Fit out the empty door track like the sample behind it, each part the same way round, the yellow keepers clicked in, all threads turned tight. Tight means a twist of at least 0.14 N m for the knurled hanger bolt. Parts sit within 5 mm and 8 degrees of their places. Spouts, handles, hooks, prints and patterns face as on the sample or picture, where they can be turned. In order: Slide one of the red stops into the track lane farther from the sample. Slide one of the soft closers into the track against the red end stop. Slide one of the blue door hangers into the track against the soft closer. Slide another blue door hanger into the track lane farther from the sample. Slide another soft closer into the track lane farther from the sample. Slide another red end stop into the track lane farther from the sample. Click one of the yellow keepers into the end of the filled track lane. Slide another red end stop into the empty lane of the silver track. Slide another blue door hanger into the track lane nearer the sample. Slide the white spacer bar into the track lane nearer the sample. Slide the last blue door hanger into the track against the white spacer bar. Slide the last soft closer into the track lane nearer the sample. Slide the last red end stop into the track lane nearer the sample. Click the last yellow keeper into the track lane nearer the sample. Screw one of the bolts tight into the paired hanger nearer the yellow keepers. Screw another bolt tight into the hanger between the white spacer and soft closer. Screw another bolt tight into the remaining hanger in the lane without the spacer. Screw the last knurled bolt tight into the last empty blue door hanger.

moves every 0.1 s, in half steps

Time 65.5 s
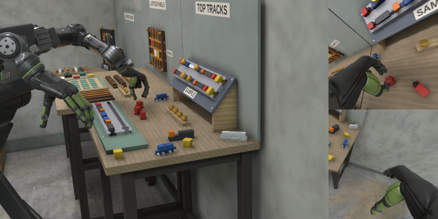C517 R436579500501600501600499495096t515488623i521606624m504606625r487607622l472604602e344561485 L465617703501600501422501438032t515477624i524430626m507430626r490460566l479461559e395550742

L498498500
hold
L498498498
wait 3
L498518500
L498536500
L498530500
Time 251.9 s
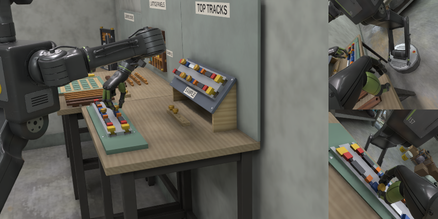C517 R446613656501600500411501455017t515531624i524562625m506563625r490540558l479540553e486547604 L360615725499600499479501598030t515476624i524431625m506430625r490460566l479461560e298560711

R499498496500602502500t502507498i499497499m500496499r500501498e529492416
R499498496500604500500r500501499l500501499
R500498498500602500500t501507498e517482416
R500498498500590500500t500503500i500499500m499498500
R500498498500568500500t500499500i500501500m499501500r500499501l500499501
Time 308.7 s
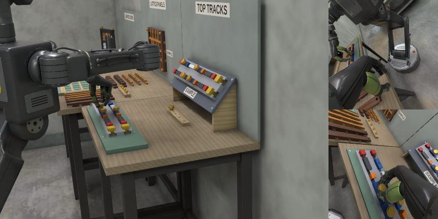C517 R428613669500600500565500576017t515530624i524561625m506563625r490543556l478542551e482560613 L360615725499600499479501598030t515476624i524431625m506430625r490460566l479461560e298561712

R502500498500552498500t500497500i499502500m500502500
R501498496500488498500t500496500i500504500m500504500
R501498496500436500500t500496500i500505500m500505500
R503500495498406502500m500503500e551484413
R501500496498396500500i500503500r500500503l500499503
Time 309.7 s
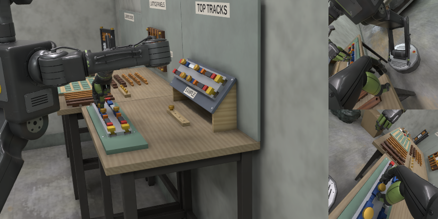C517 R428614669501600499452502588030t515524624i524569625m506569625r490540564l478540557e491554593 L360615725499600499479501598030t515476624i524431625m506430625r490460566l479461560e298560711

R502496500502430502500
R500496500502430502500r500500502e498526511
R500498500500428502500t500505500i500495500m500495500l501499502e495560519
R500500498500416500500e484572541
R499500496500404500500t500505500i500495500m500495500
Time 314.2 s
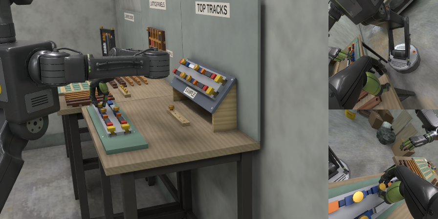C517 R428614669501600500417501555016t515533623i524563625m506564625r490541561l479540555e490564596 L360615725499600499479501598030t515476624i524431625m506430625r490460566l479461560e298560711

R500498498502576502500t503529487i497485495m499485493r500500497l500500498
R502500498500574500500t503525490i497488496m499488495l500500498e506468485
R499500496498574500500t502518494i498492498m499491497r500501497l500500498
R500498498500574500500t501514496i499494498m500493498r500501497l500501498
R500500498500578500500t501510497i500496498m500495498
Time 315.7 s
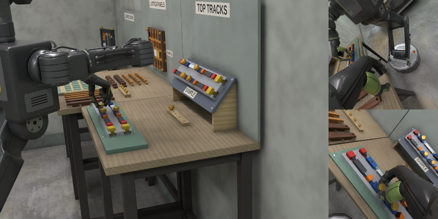C517 R428614669500600501580500560017t515532624i524562625m506564625r489543556l478542551e477558621 L360615725499600499479501598030t515476624i524431625m506430625r490460566l479461560e298560712

Rt503516495i499493498m500492497
Rt502515495i499494498m500493497
R500498498500482500500t501508498i499497499m500496499e508486489
R502500498500452500500t499500500i499500500m500499500r500500501l500500501
R501500496500424500500t499498500i500502500m500502500e544480434
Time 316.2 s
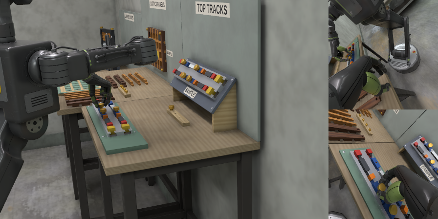C517 R428614669500600500563500578019t516530624i523563625m506564625r490543556l478542551e480556617 L360615725499600499479501598030t515476624i524431625m506430625r490460566l479461560e298560712

R501500496500404500500t499497500i500504500m500505500
R501498496500398500500t499497500i500504500m500505500
R499498496500400500500m500502500e535488417
R500498498500406502500t500497500m500501500r500499502l501500501
R500496498500418502500i500501500l501498505
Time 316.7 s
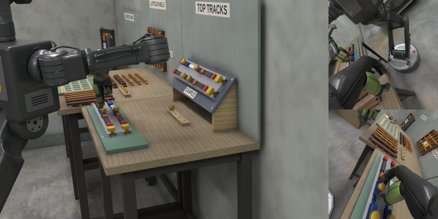C517 R428614669501600499477501597028t515526624i523568625m506568625r490542558l478542552e490552596 L360615725499600499479501598030t515476624i524431625m506430625r490460566l479461560e298560712

R500498498500428502500r500498506l501499503
R500496500502432502500i500501500r500500504l501498505
R502498500502434502500r500500503l501499504
R502498500502434500500r500500502l501499503e499524508
R500498498500430500500t500503500i500497500m500497500r500499504l500500502e499556516
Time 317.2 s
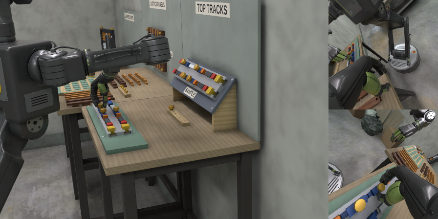C517 R428614669501600500423501564029t515525624i523569625m506569625r490541564l479539559e491552594 L360615725499600499479501598030t515476624i524431625m506430625r490460566l479461560e298560712

R499498496500418500500t500505500i500496500m500496500r500499503e491576532
R499498496500406502500i500496500m500496500
R499498496500406502500t500501500i500501500m501500500
R498498498500418500500t501509498i500496499m500496499r500500499l501500499
R498498498502468500500t502522492i499490497m499490496r500500497l501500497
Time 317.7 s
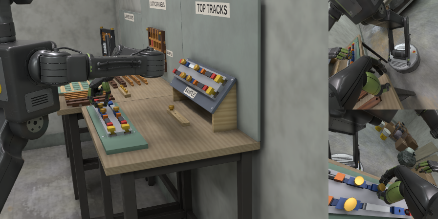C517 R428614669499600500400499493019t516530624i524564625m506564625r490540565l479539559e486565607 L360615725499600499479501598030t515476624i524431625m506430625r490460566l479461560e298560712

R499498496502532500500t503533486i498484495m499484493
R501498494500572498500r500500497l501500497
R501498496500588498500t502526490i498487496m500487495r500500497l501500498e525476441
R502498498502588500500t503522492i498489497m500488496l500500498
R500498498502580502500t503524490i498489496m499487495r500500497l500500498
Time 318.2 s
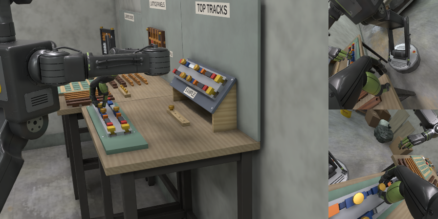C517 R428614669501600500419500558017t514532624i524563625m507564625r490540561l479539555e490561595 L360615725499600499479501598030t515476624i524431625m506430625r490460566l479461560e298560711

R500500498500572502500t503522492i498490497m499489496l500500498e507472479
R502500498500572500500t502514496i499495499m499493498r500501497l500501498e502464489
R502498498500572498500t502510497i499496499m500495498l500501498
R500500498498572500500r500501498l500501498
R500500498498576500500r500501498
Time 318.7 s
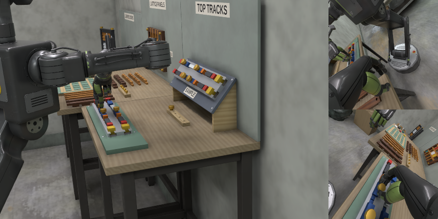C517 R428614669500600499474501596018t515531624i523563625m506564625r490541557l478541552e491556593 L360615725499600499479501598030t515476624i524431625m506430625r490460566l479461560e298560712

R502500498500586500500i499496499l500501499
R502500500502594500500t502517495i499493498m500492497r499502500
R500500500500600500500t503524491i498489496m500488495r499502500e463508587
R500500498500604500500t502519493i499492497m500491496r500501500
R500498498500596498500t501506498i500498499m500497499r500499500e448504591
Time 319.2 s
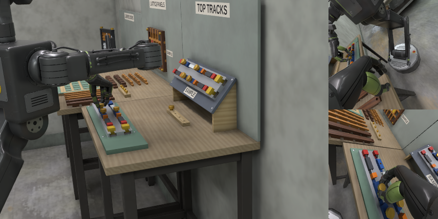C517 R428614669499600500552500585017t515531624i523563625m507563625r490543556l478541551e484559612 L360615725499600499479501598030t515476624i524431625m506430625r490460566l479461560e298560712

R500498498500574498500t500498500i500502500m500501500r501499500
R502498498498514498500t500496500i500504500m500503500e490492516
R501500496498452500500t501496500i500505500m500504500
R503498495500414500500i500503500e548484423
R501498496500398500500t500498500r500499501l500499501
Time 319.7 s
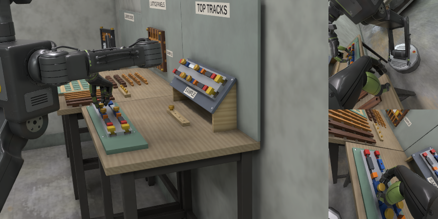C517 R428614669501600500539500592027t515526624i524568625m507568625r491542557l478541551e484557611 L361615725499600499479501598030t515476624i524431625m506430625r490460566l479461560e298560712

R499498496500398500500i500501500r499499504l500499504
R497500496500402502500i500501501l500499503e528484425 Le502502502
R498498500500410502500t500499501m500501501l501499505
R500496500500422502500r500499505l501499504
R502496498500430502500m500501500l501499504
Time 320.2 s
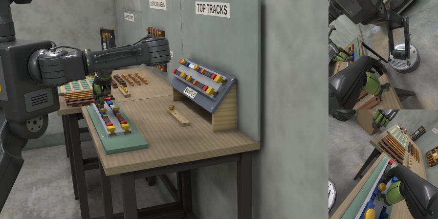C517 R428614669501600499458501591030t515525625i524569626m507569626r490540563l479539557e491553594 L360615725499600499479501598030t515476624i524431625m506430625r490460566l479461560e298560712

R502496500502430502500r500500504
R502498500502430502500r500500502l500500502
R500498498502430502500e496536515
R498498498500422500500t500506500i500494500m500495500r500500501e492570528
R499498496500408500500
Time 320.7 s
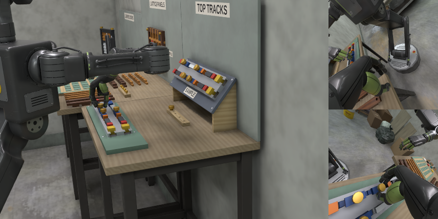C517 R428614669501600500409501541024t515527625i524566626m507567625r490540566l478539560e490560596 L360615725499600499479501598030t515476624i524431625m506430625r490460566l479461560e298560712

R499498496500404502500m500495500
R500498498500412502500t500506498i500497499m500498499
R500498498500450500500t501518494i499492497m499493497r500500498l501500498
R500498498502514498500t502527490i498488496m499489495r500500497
R499498496502564498500i498488496r500500497l501500497
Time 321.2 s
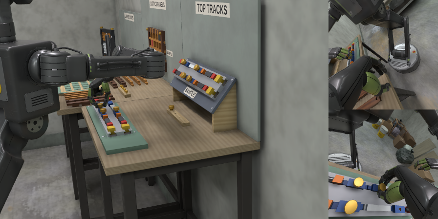C517 R428614669500600500400500508016t516532624i524562625m506564625r490540564l479539558e486565606 L360615725499600499479501598030t515476624i524431625m506430625r490460566l479461560e298560712

R501498496502588500500t501523491i498489496r500500497e525480441
R502498498500592500500t501515495i499493498m500493497r500500497l501500497
R500498498500582500500t501514496r500500497
R500498498500574502500t502515495r500500497l500500498
R500498498500572500500t502511496i498495498m500495498r500501497l500500498e504470487
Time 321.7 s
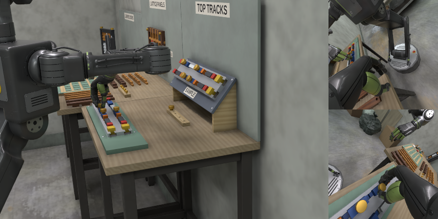C517 R428614669500600500435500576017t514532624i524562625m506565625r490540560l479539554e491560593 L360615725499600499479501598030t515476624i524431625m506430625r490460566l479461560e298560711

R500498498500572500500t502510497l500500498
R502498498500572500500r500501498l500501498
R502498498500574500500t502515495i499493498m500493497e495506521
R500498498500584500500t503522492i499490497m500490496r499501499
R500498500502592500500l500501499e478506564
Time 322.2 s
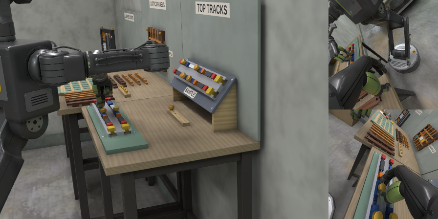C517 R428614669500600499503501600016t515532624i524562625m506565624r490541557l479540552e490558597 L360615725499600499479501598030t515476624i524431625m506430625r490460566l479461560e298560712

R500498500502600500500t503524490i498488496m500488495r500501499
R502498500500606500500t503522492i498490497m500489496r500501499
R502498500500598500500t501509498i499496499m500495499e448508591
R502498498500580498500t500499500i500501500m500501500r500499501l500499501e451498575
R502498498498526498500t500497500i500503500m500503500r500499501
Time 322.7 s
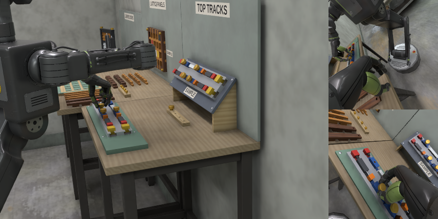C517 R428614669500600501575500566019t514530624i524563625m507566625r490541557l478541552e479560619 L360615725499600499479501598030t515476624i524431625m506430625r490460566l479461560e298560712

R501498496498464500500t500496500i500504500m500504500
R503498493500422500500e544484432
R501498496500400500500m499500500
R500498498500396500500t500498500i500501500r500500502l501500501e544484408
R500498498500400500500i500502500m500499500l501499504
